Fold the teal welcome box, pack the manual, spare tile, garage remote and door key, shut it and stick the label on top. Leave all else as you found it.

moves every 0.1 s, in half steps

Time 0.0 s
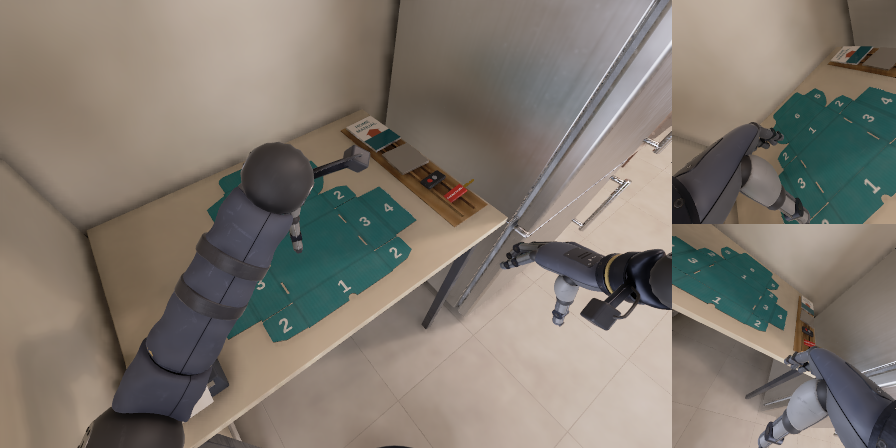C553 R581632314500600500459500591096t515488623i521606624m504606625r487607622l472604602e654535276 L475609336500600500541500409096t515512623i521394624m504394625r487393622l472396602e445600255

hold
hold
R494498504502500501500
R485496514506500502500
R478494522508498501500e510544501
R470492528510498501500
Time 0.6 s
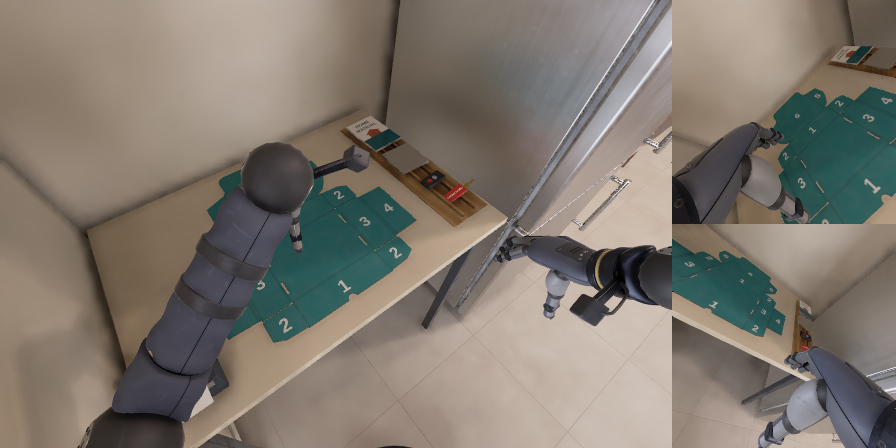C553 R578632316499600503459497591096t515488623i521606624m504606625r487607622l472604602e655540276 L475609336500600500541500409096t515512623i521394624m504394625r487393622l472396602e445600255

R462488534512498502500
R456484538512500502500
R453478539511500504500
R450474538510498503500
R448472536508498501500
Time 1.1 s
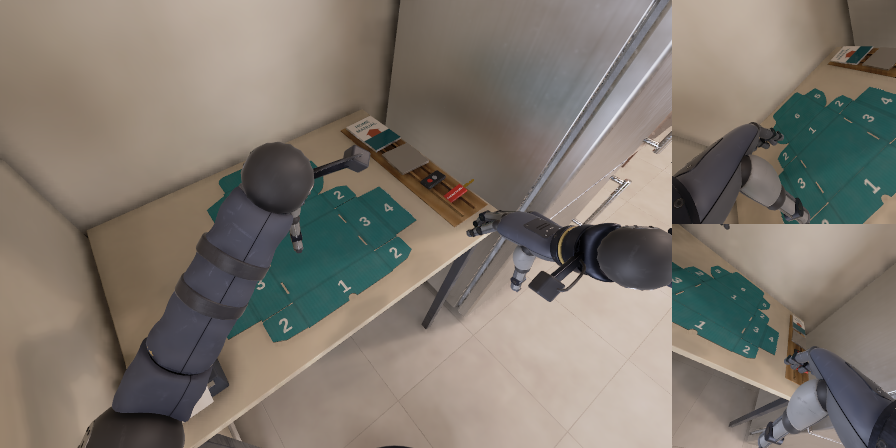C553 R565626328497599514458486590096t515488623i521606624m504606625r487607622l472604602e655563279 L475609336500600500541500409096t515512623i521394624m504394625r487393622l472396602e445600255

R446470529506498502500
R448468525503496503500e460598519
R450468519501494503500e452594518
R454470512499492502500e446588516
R458472507497492501500e446574516
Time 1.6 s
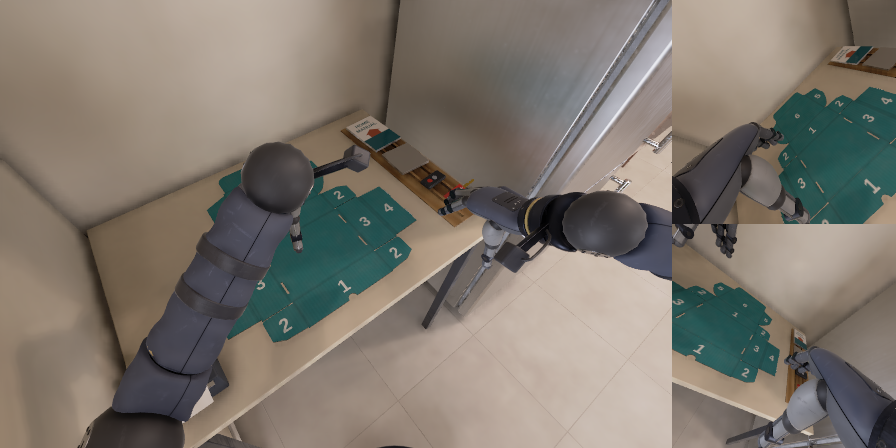C553 R552618333495599515453485587096t515488623i521606624m504606625r487607622l472604602e644590284 L475609336500600500541500409096t515512623i521394624m504394625r487393622l472396602e445600255

R464474501497492501500e449562515
R468476500497492501500e454550512
R475482498497492501500e461538508
R484488499497494501500e473526506
R490494497e486514504
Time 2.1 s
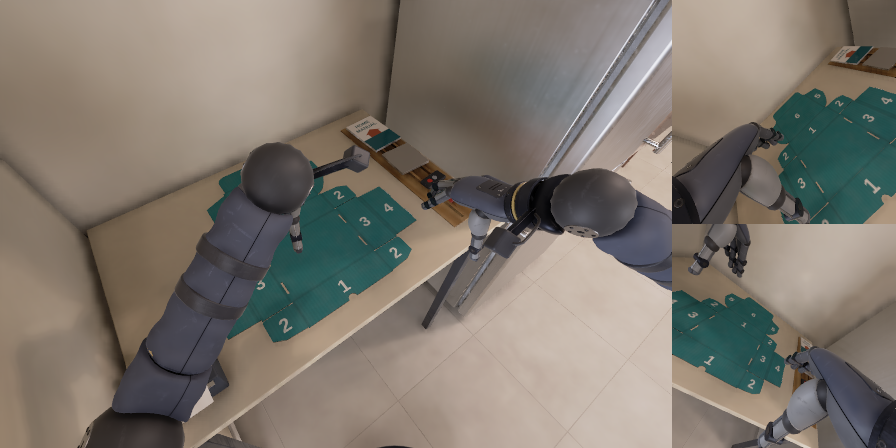C553 R545613333493599512448486584096t515488623i521606624m504606625r487607622l472604602e632602287 L475609336500600500541500409096t515512623i521394624m504394625r487393622l472396602e445600255

R496496499500498500500e495504503
hold
hold
Re497506497
Re481530487
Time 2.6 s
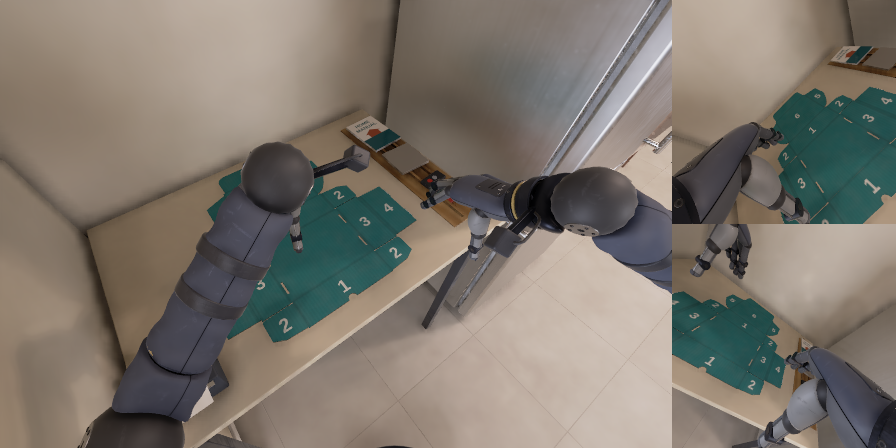C553 R545613333493599512447486584096t515488623i521606624m504606625r487607622l472604602e631603287 L475609336500600500541500409096t515512623i521394624m504394625r487393622l472396602e445600255

Re461554479
Re449564475
Re444562473
Re437558473
Re433554474
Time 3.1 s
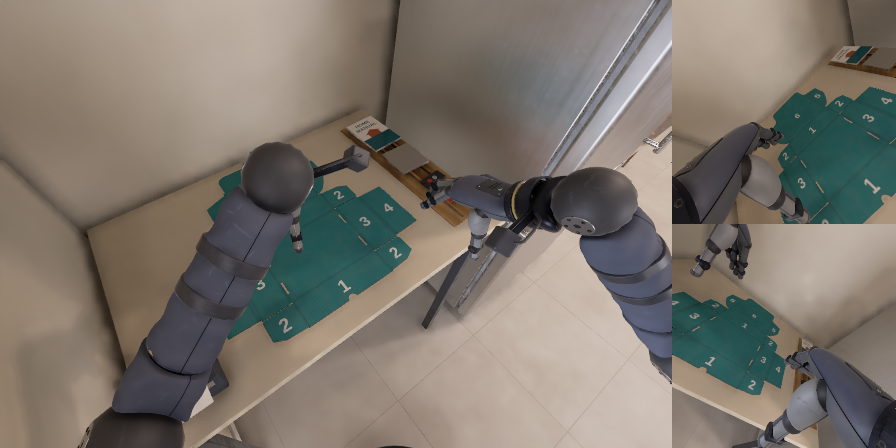C553 R545613333492599512447486584096t515488623i521606624m504606625r487607622l472604602e618618281 L475609336500600500541500409096t515512623i521394624m504394625r487393622l472396602e445600255

Re431550473
Re426544474
Re428538474
Re452522484
hold
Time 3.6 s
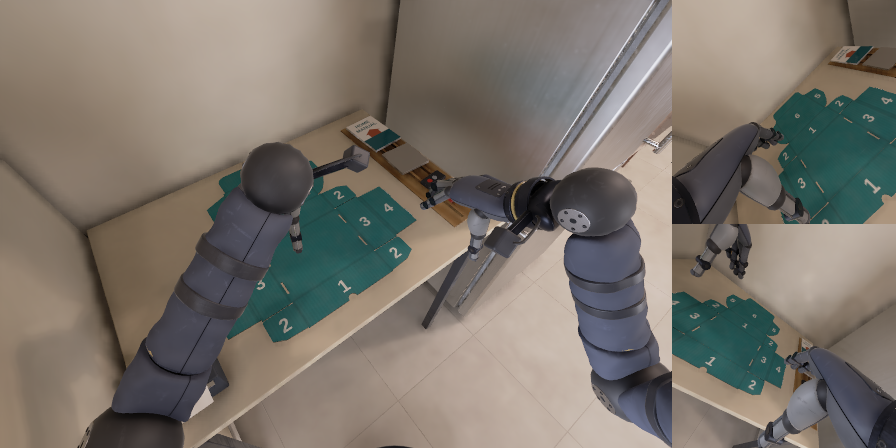C553 R545613333493599511447486584096t515488623i521606624m504606625r487607622l472604602e600629274 L475609336500600500541500409096t515512623i521394624m504394625r487393622l472396602e445600255

hold
hold
B500500496
B500500489
B500500479
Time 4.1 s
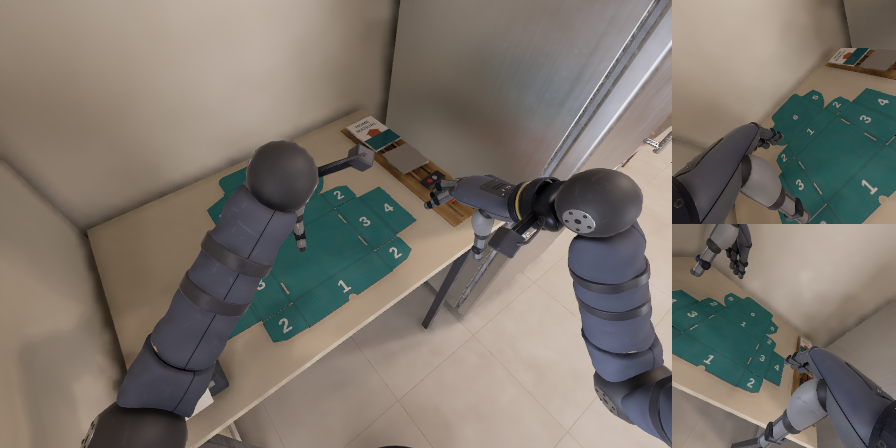C553 R547613333493599512449486585096t515488623i521606624m504606625r487607622l472604602e601629274 L477609337500600500539500408096t515512623i521394624m504394625r487393622l472396602e445600256

R504500501 B500500471
B500500463
L504500501 B500500456
R501500498 B500500449
B500500443
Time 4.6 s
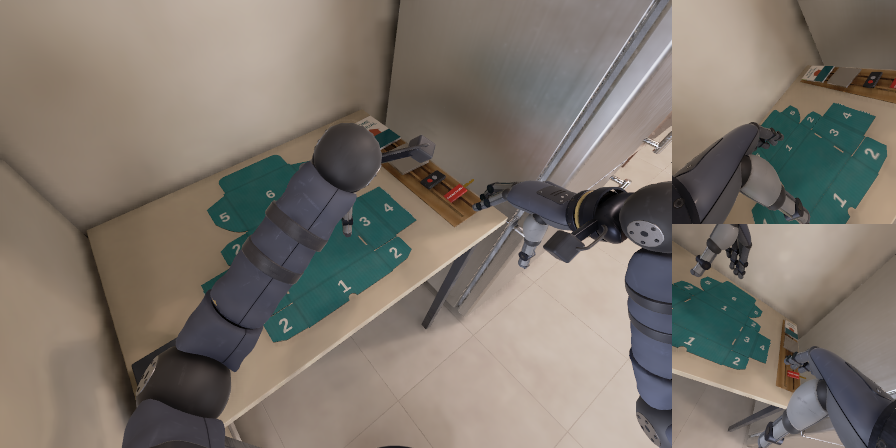C553 R568613330495599513463486592096t515488623i521606624m504606625r487607622l472604602e611629264 L500609345500600500524500403096t515512623i521394624m504394625r487393622l472396602e455600269

B500500437
R503500499 L503498499 B500500431
B500500427
B500500423
B500500421
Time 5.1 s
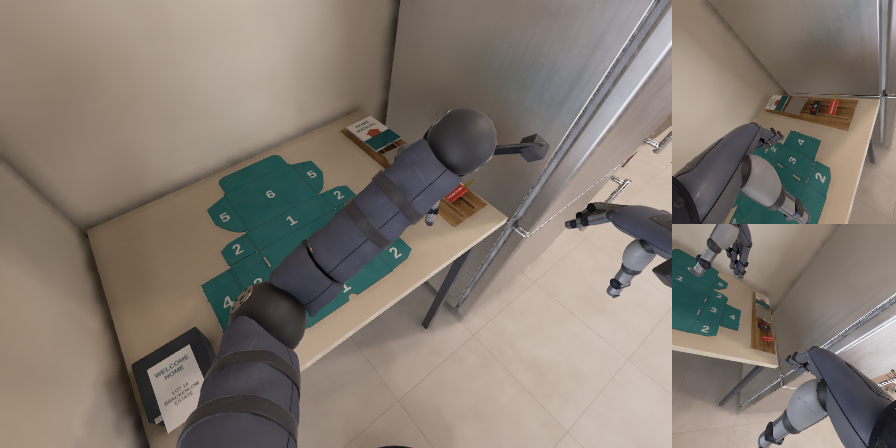C553 R602613317499599514489486598096t515488623i521606624m504606625r487607622l472604602e625629242 L540609350500600500497500400096t515512623i521394624m504394625r487393622l472396602e475600288

B500500418
B500500417
B500500416
B500500416
B500500417
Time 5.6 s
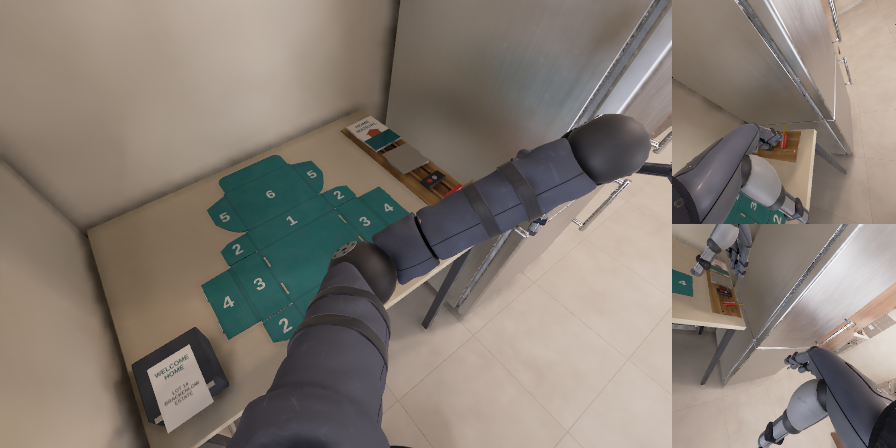C553 R634613292503599513520486597096t515488623i521606624m504606625r487607622l472604602e633629214 L586609342500600500466500406096t515512623i521394624m504394625r487393622l472396602e505600304

B500500420
B500500423
B500500427
B500500431
B500500436
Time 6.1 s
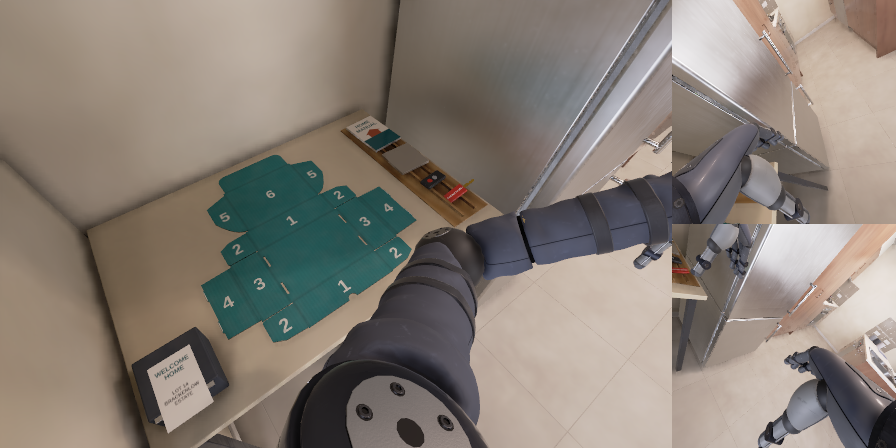C553 R655613262506599512546486588096t515488623i521606624m504606625r487607622l472604602e633629186 L622609323500600500442500419096t515512623i521394624m504394625r487393622l472396602e535600309

B500500442
B500500449
B500500456
L497500501 B500500463
R499500502 B500500471
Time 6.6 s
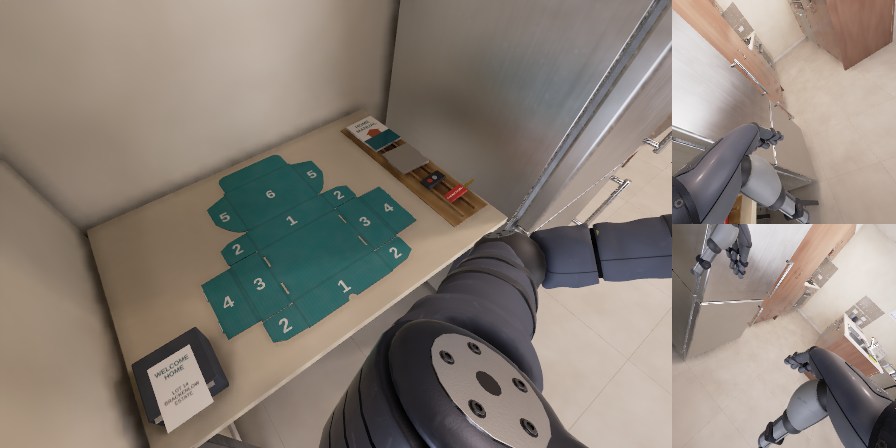C553 R663613242508599511559486579096t515488623i521606624m504606625r487607622l472604602e628629169 L641609308500600500430500429096t515512623i521394624m504394625r487393622l472396602e555600307

B500500479
R499498504 B500500487
L497500503
B502500504
B505500513
